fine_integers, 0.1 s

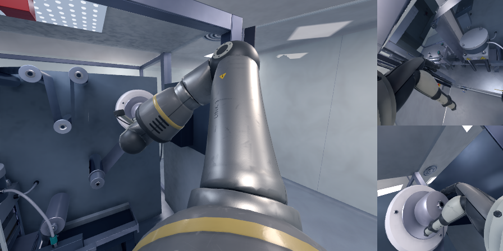R 370 -648 1482, 71 -70 0, -64 -65 41, 81, tips 13 -11 103, 20 88 105, 5 90 105, -8 35 53, -18 33 47. L 490 -64 1619, 0 0 -100, -100 0 0, 81, tips 13 10 103, 18 -89 104, 3 -89 105, -11 -90 102, -24 -88 86. Camera 60 -90 1551, 23 -96 -18, -97 -23 0
36984,-64758,148172,17588,-3174,14717,8060,1271,-1096,10310,2009,8801,10469,536,8964,10539,-797,3460,5315,-1827,3317,4748,48983,-6369,161948,-22220,22207,-29,8060,1261,1030,10331,1774,-8899,10427,336,-8948,10526,-1055,-9013,10209,-2358,-8788,8574

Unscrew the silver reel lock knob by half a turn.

36982,-64758,148274,17584,-3350,14864,8060,1317,-1098,10308,2007,8922,10418,543,8943,10542,-799,3426,5492,-1830,3325,4825,48995,-6374,161945,-22222,22206,-32,8060,1261,1030,10331,1774,-8899,10427,336,-8948,10526,-1055,-9013,10209,-2358,-8788,8574
